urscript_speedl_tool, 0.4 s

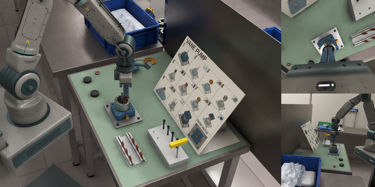R -48 925 1087, 0 100 -1, 2 -1 -100, 3. Base. Camera 1047, 1 65 76, 100 -1 0

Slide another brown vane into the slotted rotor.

speedl(in_tool([0.001, 0.000, 0.013, 0.00, 0.00, 0.00]), a=5)
rq_move(255)
set_base([0.000, 0.000, 0.000])
